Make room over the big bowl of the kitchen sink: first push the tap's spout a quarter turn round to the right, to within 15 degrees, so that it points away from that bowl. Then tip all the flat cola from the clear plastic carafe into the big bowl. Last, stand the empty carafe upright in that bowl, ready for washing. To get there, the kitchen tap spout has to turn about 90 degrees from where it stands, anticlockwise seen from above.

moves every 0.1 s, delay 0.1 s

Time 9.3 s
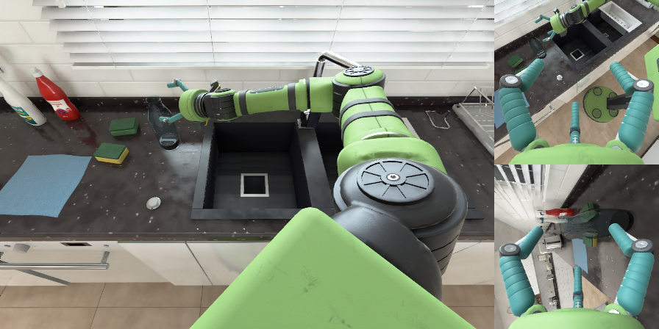C553 R441607386425541552562570535102e549565341 L419540275552554566585461465102e381564195

hold
R497500503
R493501506
R484504512e481499505
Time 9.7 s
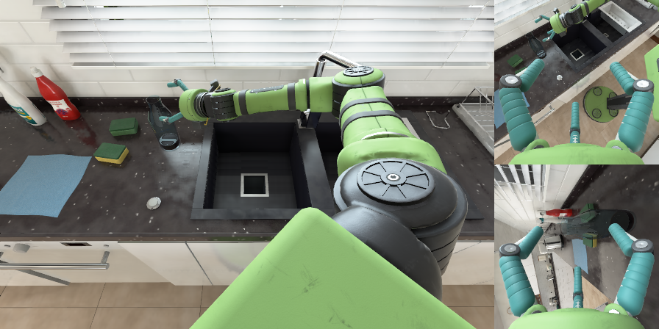C553 R440607387425541552562570535102e549565341 L419540275552554566585461465102e381564195

R477507517
R472512521
R470516522
R472522519
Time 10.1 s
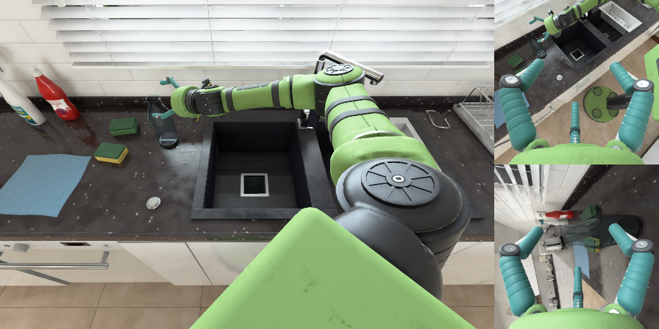C553 R432609393425541552562570535102e541565343 L419540275552554566585461465102e381564195

R476525516
R482528511
R487527508
R492525504
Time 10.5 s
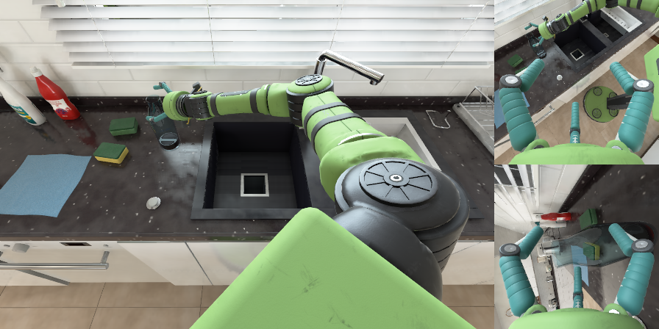C553 R424618399425541552562570535102e528570342 L419540275552554566585461465102e381564195

R495520502
R497514501
R498509500500500500464
hold
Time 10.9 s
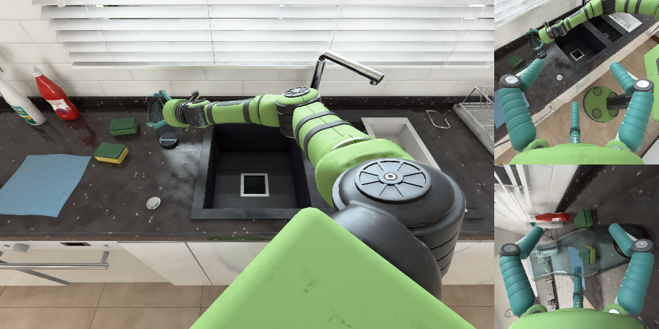C553 R422624399425541552562570535102e523576340 L419540275552554566585461465102e381564195

R500500500
R501499500
hold
hold
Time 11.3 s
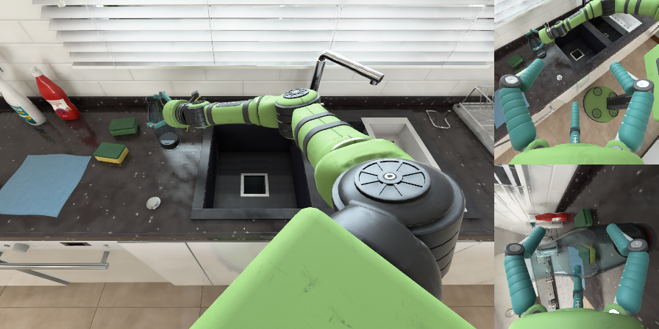C553 R422625399425541552562570535097e523577340 L419540275552554566585461465102e381564195

hold
hold
R500499500
hold
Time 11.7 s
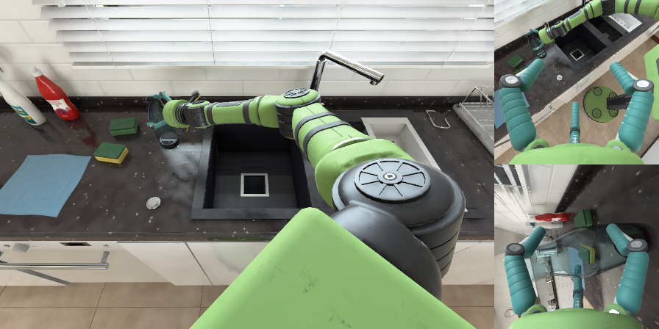C553 R422625399425541552562570535097e523576340 L419540275552554566585461465102e381564195

hold
hold
hold
R500498500
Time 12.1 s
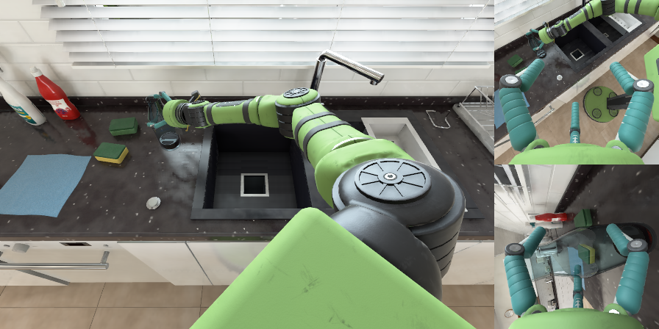C553 R422625399425541552562570535097e523576340 L419540275552554566585461465102e381564195

hold
hold
hold
R501495499
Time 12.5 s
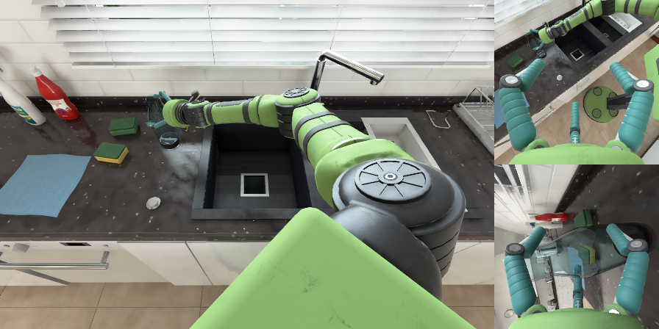C553 R422625399425541552562570535097e523576340 L419540275552554566585461465102e381564195

R501489499
R501479499
R501471499
R502467498
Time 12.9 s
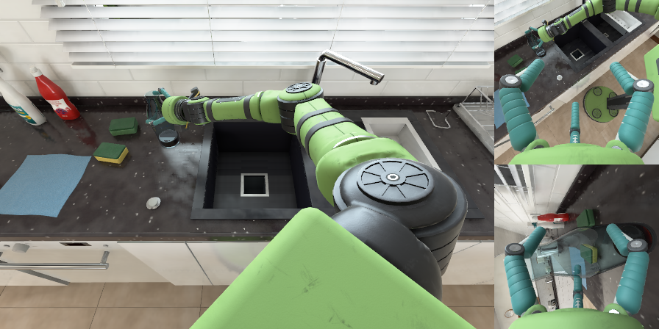C553 R422620399425541552562570535097e524574341 L419540275552554566585460465102e381564195

R503467498
R502473498
R502480499
R500489499
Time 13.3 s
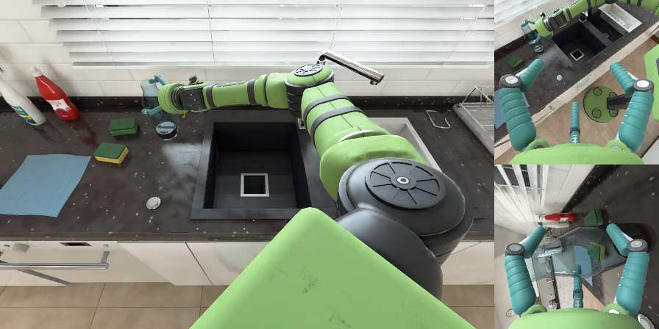C553 R423610399425541552562570535097e527566344 L419540275552554566585461465102e381564195

hold
hold
hold
R506499498
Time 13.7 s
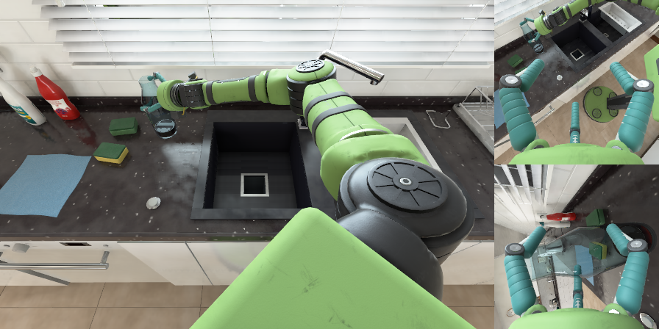C553 R423608399425541552562570535097e528564344 L419540275552554566585460465102e381564195

R514499495501501500500
R529500492503501499500
R541499488505501498500
R553499486507501497500
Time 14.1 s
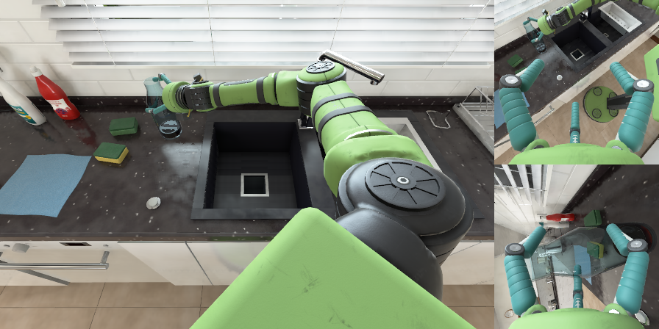C553 R429608397426541554563569535097e533565344 L419540275552554566585460465102e381564195

R559499484508501497500
R562500484508501496500
R562500484509501496500
R563500485511501494500
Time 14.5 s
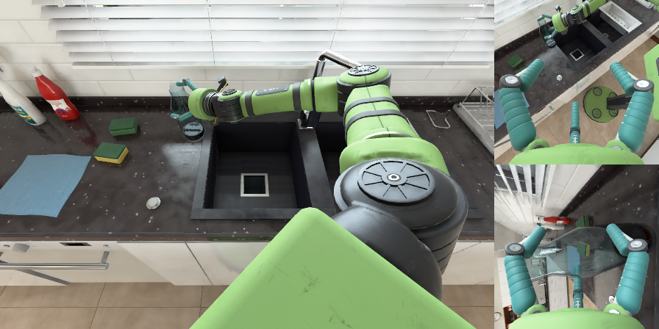C553 R449609392429539558567562541097e552565341 L419540275552554566585460465102e380564195

R563502485512501493500
R564502487514500492500
R563505488515499490500
R562508490518499488500
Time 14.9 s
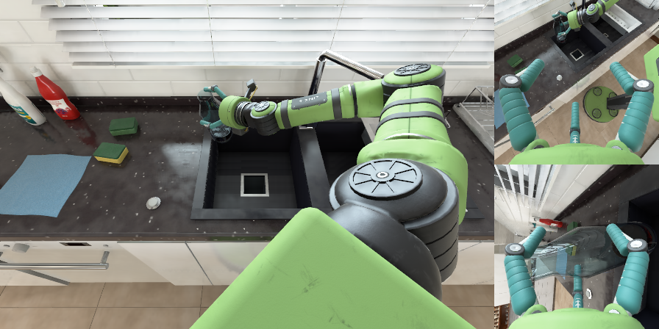C553 R472609387432535565572550548097e569560333 L419540275552554566585460465102e381564195

R559511492519499486500
R553514494521499485500
R546515497521498484500
R537516499522498483500
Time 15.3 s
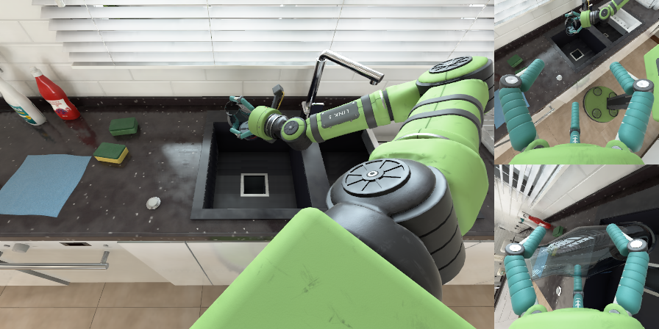C553 R492613384437530572578524558097e580554327 L419540275552554566585460465102e380564195

R531516501522499482500
R522517502521499481500
R516518503520499481500
R509518504519498482500
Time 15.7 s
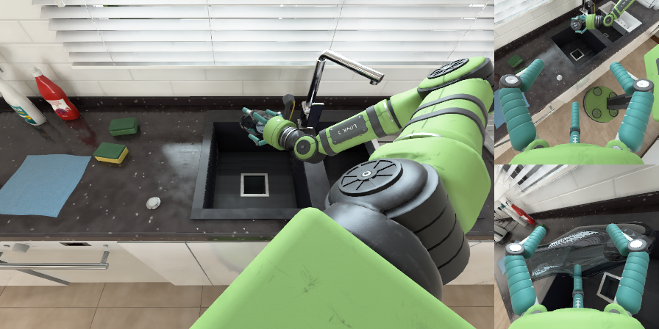C553 R502618384441524577579495562097e581554325 L419540275552554566585461465102e380564195

R506519504518497483500
R502518503517497484500
R501518503516497485500
R500518502515497486500
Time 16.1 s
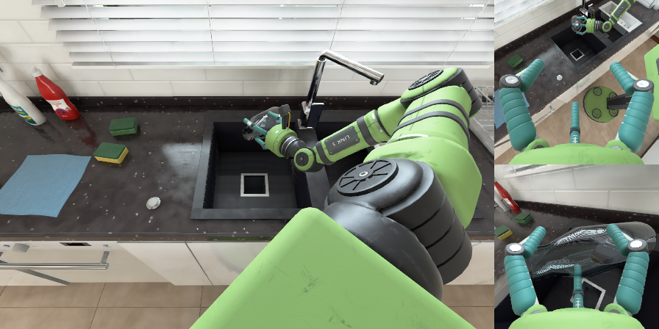C553 R504626386443518580571462559097e578559327 L419540275552554566585461465102e381564195

R500518502514497486500
R499517500514497486500
R498515500515497486500e487515505
R498512499515498486500
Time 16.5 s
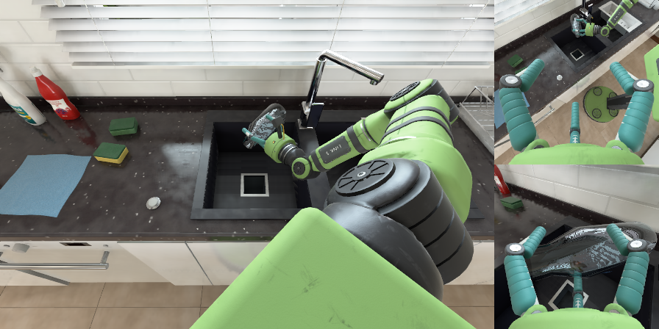C553 R504632386443513581561441553097e574566329 L419540275552554566585461465102e380564195

R497508499515498486500
R497504499515499485500
R497500498514498485500
R497496497515499486500
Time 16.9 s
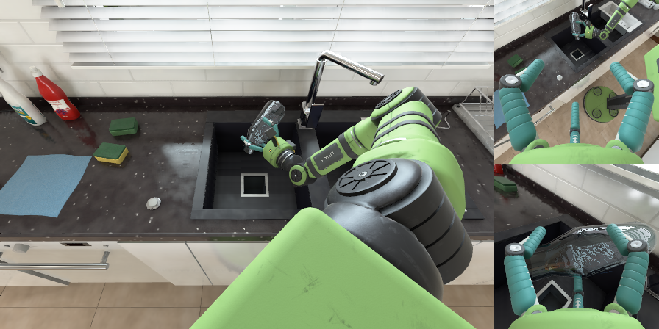C553 R503636386443508582548422541097e571570330 L419540275552554566585461465102e381564195

R496493496514499486500
R495491495515499486500
R495490496514499486500
R495491496513499488500
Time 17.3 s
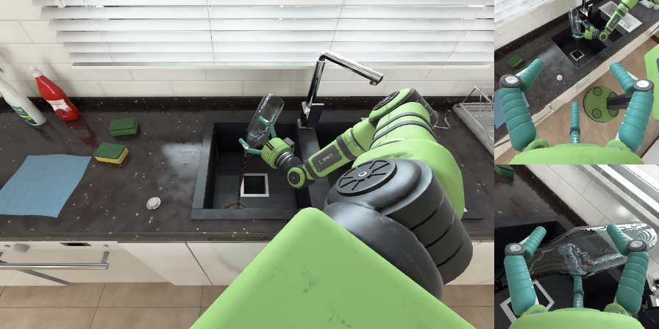C553 R502633385443504582532409527097e570571330 L419540275552554566585461465102e381564195

R496492496511499490500
R497495497508499493500
R498496498506500495500
hold
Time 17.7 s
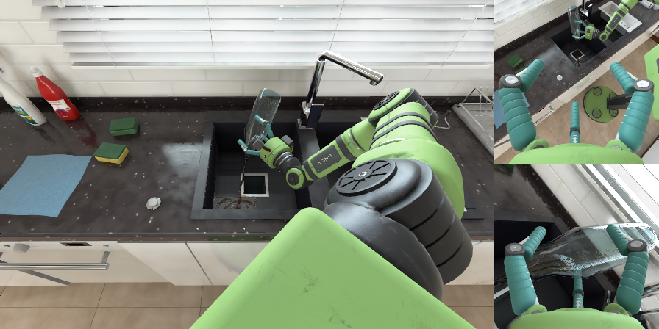C553 R500631384442501582521403516097e570571331 L419540275552554566585461465102e381564195

hold
hold
hold
hold
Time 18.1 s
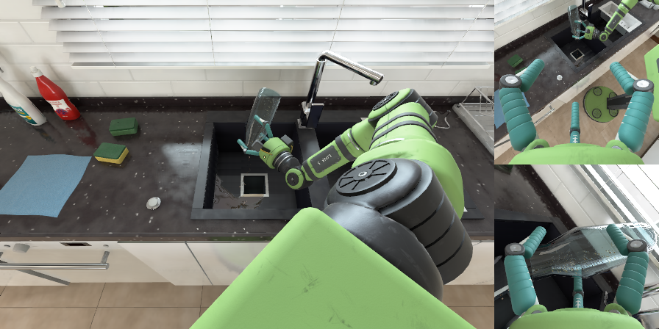C553 R500631384442500582520403514097e570571331 L419540275552554566585461465102e381564195

hold
hold
hold
hold
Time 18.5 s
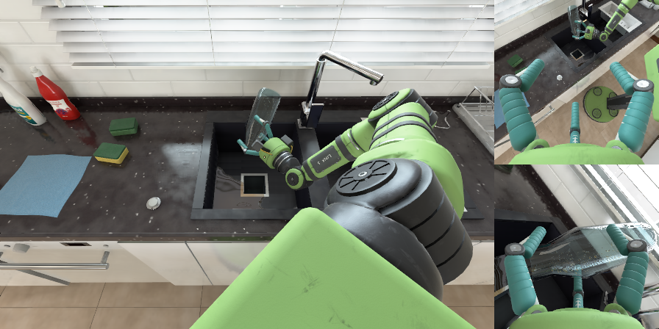C553 R500631384442500582520403514097e570571331 L419540275552554566585461465102e381564195

R498500499498501502500
R495502498495502505500
R489504497490504510500
R484506497486506515500
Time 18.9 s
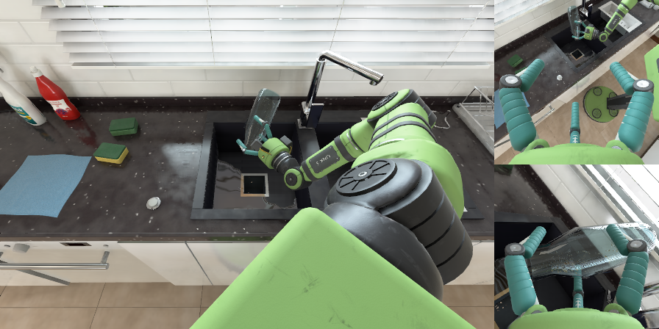C553 R499631383444501583523404517097e569572331 L419540275552554566585461465102e380564195

R478507498483508519500
R475509500481510522500e481514506
R474511503480511524500
R475513506480511525500
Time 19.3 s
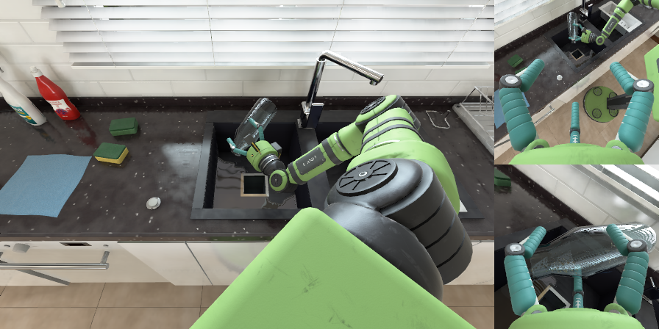C553 R492634383452507587548418533097e565575332 L419540275552554566585461465102e380564195

R478514509481512526500
R481515511482512526500
R486517514482513526500
R490517516483514526500
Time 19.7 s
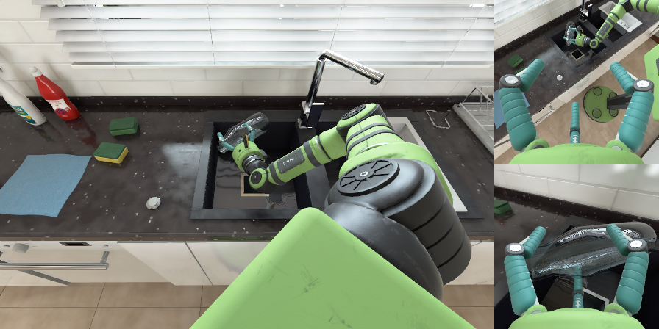C553 R485638386460513591572443540096e557581333 L419540275552554566585461465102e381563195

R495518518484514526500
R500519519485515526500
R507519521486515527500
R511520521486516527500
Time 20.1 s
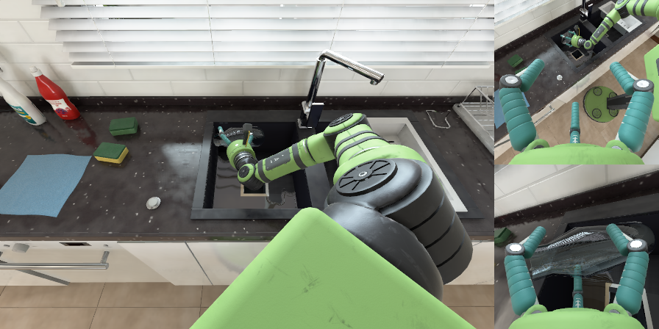C553 R482646393472521593593483532096e551587332 L419540275552554566585461465102e381563195

R516519521487516527500
R519520520488516527500
R523519520489517527500e496506497
R525519519490518527500e496505497
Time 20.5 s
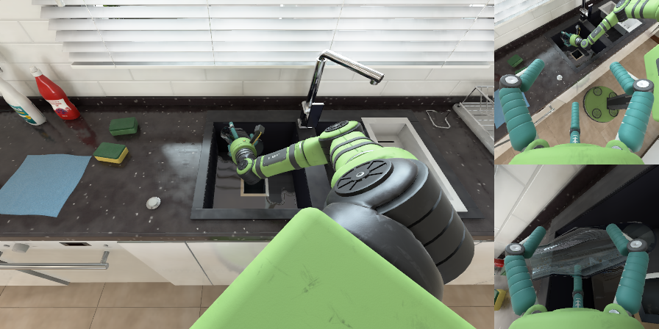C553 R488653401482528594597520513096e549590331 L419540275552554566585461465102e381564195

R527518517491518527500
R528518515491518527500
R529517513492518527500
R529517511493518525500
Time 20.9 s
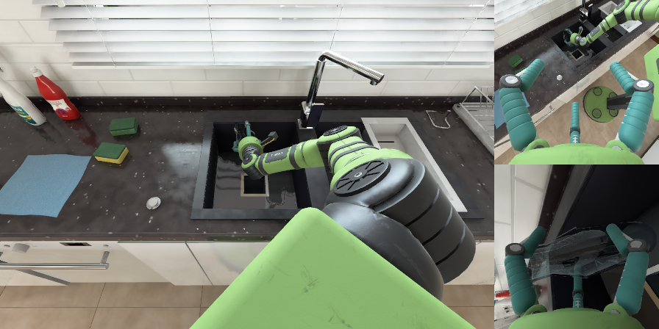C553 R497660407492535593585551488096e548593329 L419540275552554566585461465102e381564195

R525518507495516521500
R519520504496512516500
R511521502497507509500
R506520501499503504500
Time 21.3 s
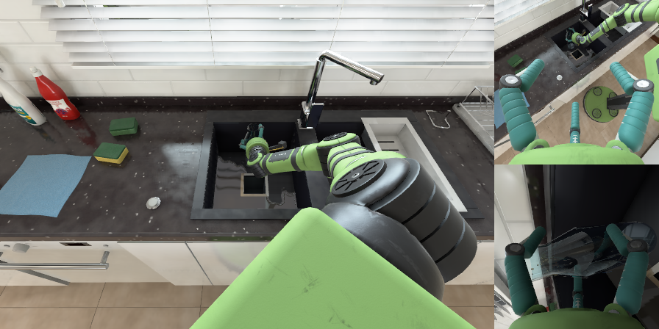C553 R506666410499540592566569471096e548595327 L419540275552554566585461465102e380564195

R502517500
R500513499
R499509499
R499509499499500500500
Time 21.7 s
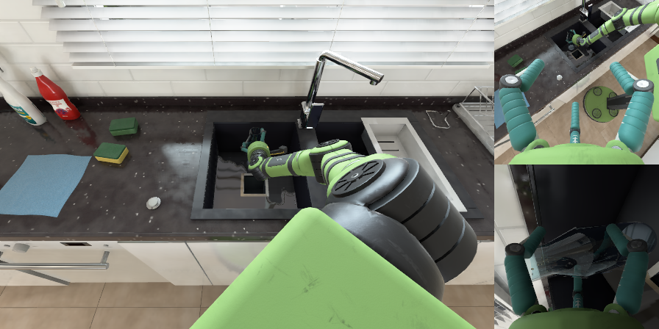C552 R507671411500540592564571470097e544599326 L419540275552554566585461465102e380564195

hold
hold
hold
hold
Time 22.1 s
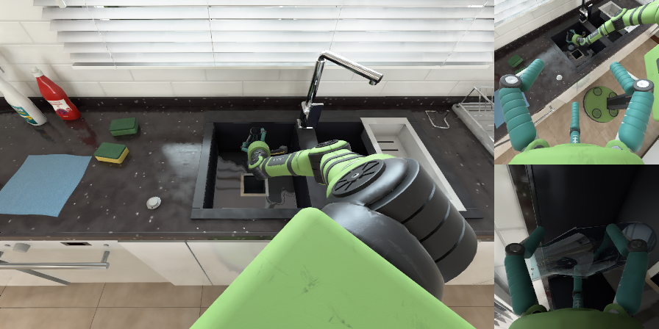C552 R507671411500540592564571469097e544599326 L419540275552554566585461465102e380564196

hold
hold
hold
hold
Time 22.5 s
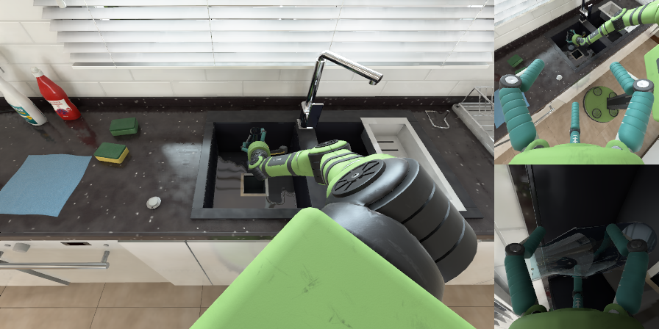C552 R507671411500540592564571469097e544599326 L419540275552554566585461465102e380564196

hold
hold
hold
hold
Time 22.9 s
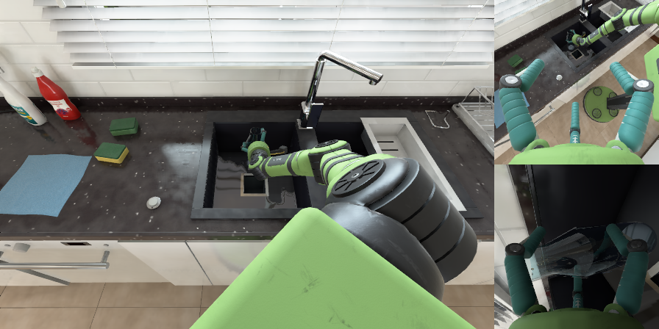C552 R507671411500540592563571469097e544599326 L419540275552554566585461465102e380564196

hold
hold
hold
hold
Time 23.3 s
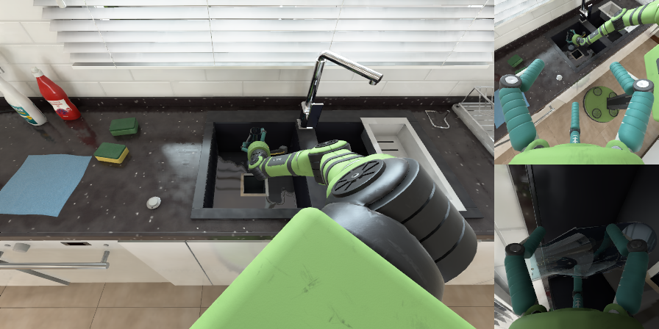C552 R507671411500540592563571469097e544599326 L419540275552554566585461465102e380564196

hold
hold
hold
hold
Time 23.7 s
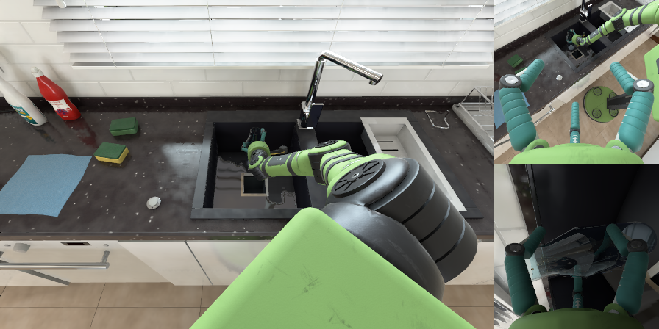C552 R507671411500540592563571469097e544599326 L419540275552554566585461465102e380564196

R498505498
R498502498499500499510
hold
hold
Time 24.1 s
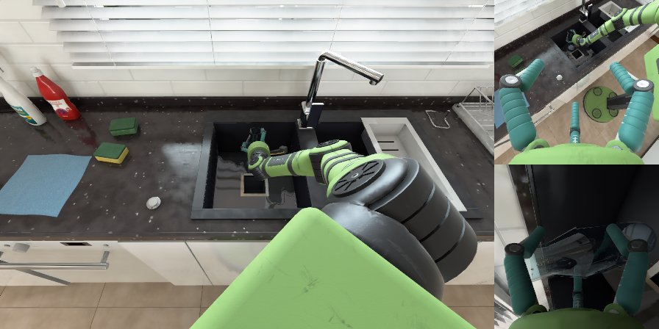C553 R507672410500541591564570469101e544599326 L419540275552554566585461465102e380564195

R500498500
hold
R500496499
R501494499
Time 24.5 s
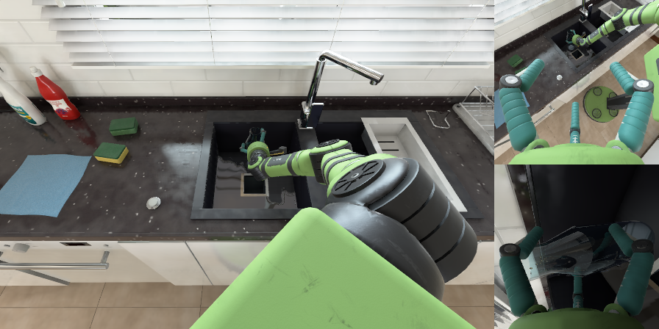C553 R507671410500541591564570468102e544599326 L419540275552554566585461465102e380564195

R501487498
R501480495
R501469491498500500500
R501461485497500500500
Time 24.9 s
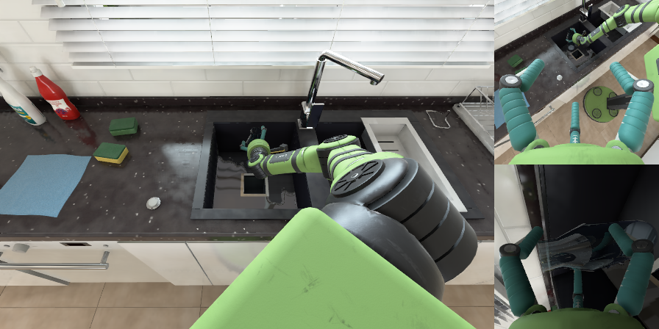C553 R507666408500541591564570468102e548596326 L419540275552554566585460465102e381564195

R501454480495499500500
R501450474494500500500
R500447470493500500500
R499448467492500500500e526459507
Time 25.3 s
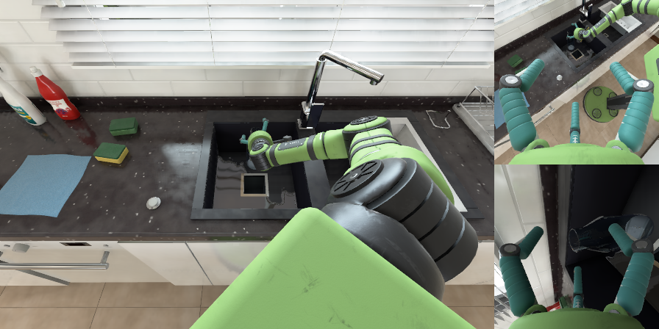C553 R507650401500547588564568464102e560586329 L419540275552554566585460465102e380564195

R499452468493500500500
R499458471494500500500
R499470477495500500500
R499479484496500500500
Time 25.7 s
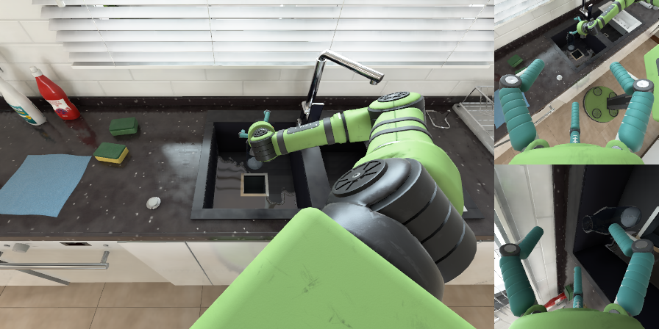C553 R507633390499554584564565459102e568572331 L419540275552554566585461465102e381564195

R500490492
hold
R500499500
hold
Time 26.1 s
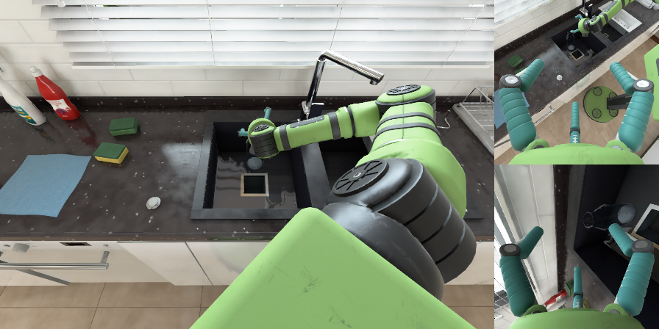C553 R507630387499556583564564457102e570569331 L419540275552554566585461465102e380564195

hold
hold
hold
hold
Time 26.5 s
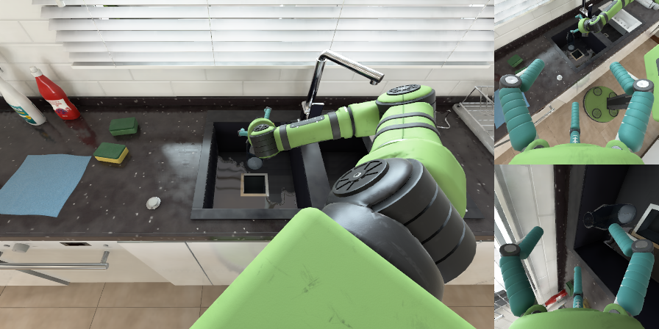C553 R507629387500556583564564457102e570569331 L419540275552554566585461465102e380564195

hold
hold
hold
hold
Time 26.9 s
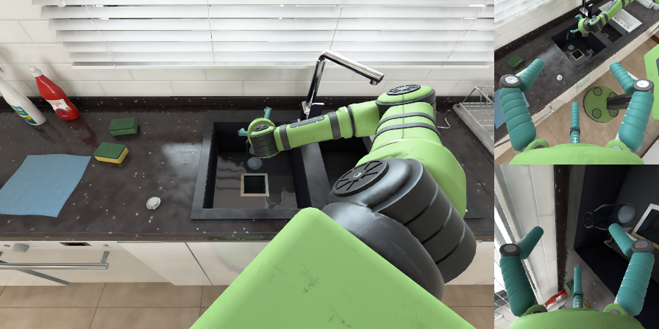C553 R507630387500556583564564457102e570569331 L419540275552554566585461465102e381564195

hold
hold
hold
hold
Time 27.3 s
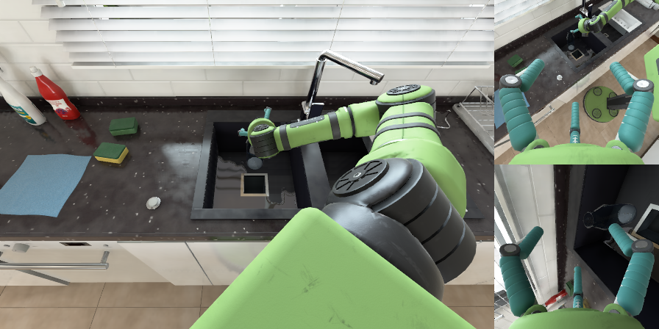C553 R507630387500556583564564457102e570569331 L419540275552554566585461465102e380564195

hold
hold
hold
hold
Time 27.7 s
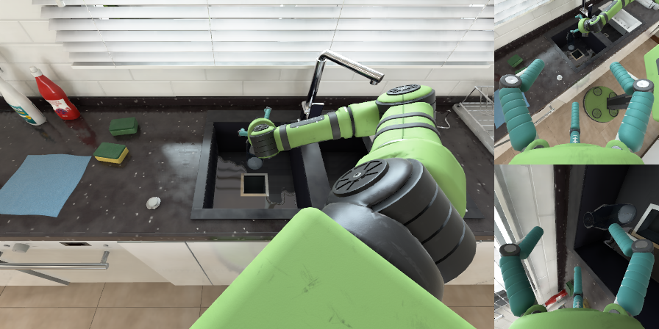C553 R507630387500556583564564457102e570569331 L419540275552554566585461465102e381564195

done
